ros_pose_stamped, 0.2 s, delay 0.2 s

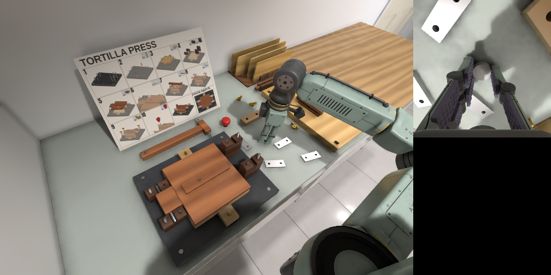R 642 -122 900, 0 0 -100, 89 -45 0, 24. Base. Camera 261 218 1444, 60 -19 -78, -26 -96 3
pose: {position: {x: 0.6423, y: -0.1221, z: 0.8998}, orientation: {x: 0.850, y: 0.526, z: 0.000, w: 0.001}}
gripper: {position: 0.0239}
base: {forward: 0.0000, left: 0.0000, turn_left: 0.000}

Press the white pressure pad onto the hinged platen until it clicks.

pose: {position: {x: 0.6374, y: -0.1135, z: 0.9565}, orientation: {x: 0.835, y: 0.551, z: 0.001, w: 0.002}}
gripper: {position: 0.0001}
base: {forward: 0.0001, left: 0.0000, turn_left: 0.000}
